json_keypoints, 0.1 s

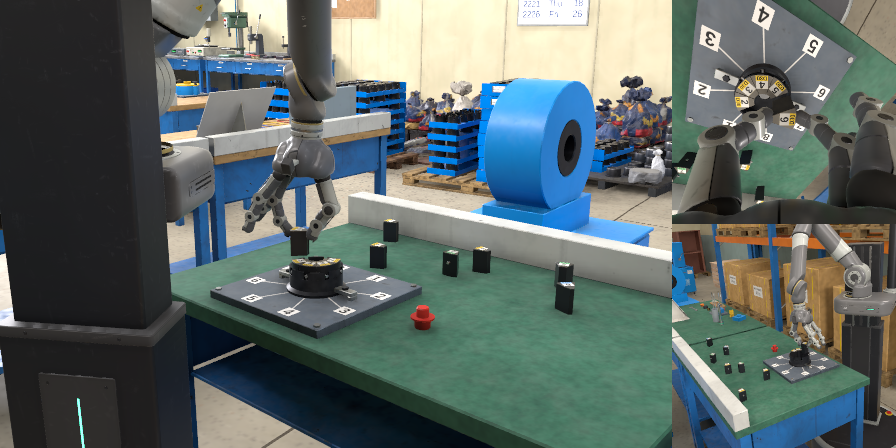R 333 -200 135, 1 9 -100, 18 98 9, 26, tips 0 -26 176, 30 94 177, 0 24 178, -30 106 172. Base. Camera -995 -504 512, 95 17 -26, 17 -98 -1
{"arm": {"points": [331.1, -210.5, 254.4, 328.5, -222.5, 132.8, 337.0, -177.2, 137.0], "thumb": [0.0, -25.6, 175.9], "index": [30.3, 94.3, 176.7], "middle": [0.0, 24.0, 177.8], "ring": [-30.3, 105.9, 171.7]}, "base": [0.0, 0.0, 0.000]}

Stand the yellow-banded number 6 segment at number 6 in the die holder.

{"arm": {"points": [329.7, -210.8, 250.3, 328.5, -215.8, 129.4, 334.2, -184.6, 132.2], "thumb": [0.0, -13.3, 171.9], "index": [30.3, 94.2, 176.8], "middle": [0.0, 6.9, 171.7], "ring": [-30.3, 108.6, 169.8]}, "base": [0.3, 0.0, 0.000]}
